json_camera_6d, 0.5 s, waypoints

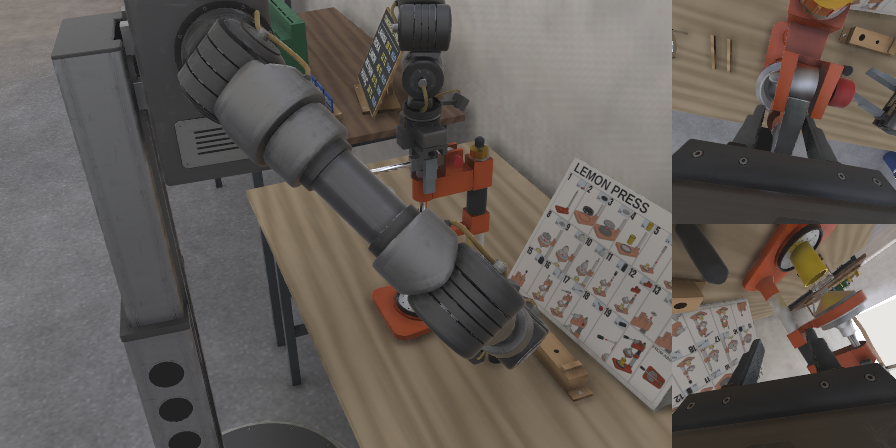R 272 114 1268, 1 -22 97, -95 -31 -6, 56. L 161 -83 1322, 7 84 54, 31 50 -81, 50. Base. Camera 973, -6 -84 -54
{"right": {"position": [0.272, 0.114, 1.268], "rotation": [-0.314, 0.925, 0.214, -0.949, -0.308, -0.061], "gripper": 0.056}, "left": {"position": [0.161, -0.083, 1.322], "rotation": [0.949, -0.221, 0.226, 0.309, 0.501, -0.808], "gripper": 0.050}, "base": [0.000, 0.000, 0.000]}

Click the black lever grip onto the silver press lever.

{"right": {"position": [0.297, 0.217, 1.273], "rotation": [0.024, 0.999, -0.032, -0.997, 0.026, 0.069], "gripper": 0.056}, "left": {"position": [0.161, -0.083, 1.322], "rotation": [0.949, -0.221, 0.226, 0.309, 0.501, -0.808], "gripper": 0.050}, "base": [0.000, 0.000, 0.000]}
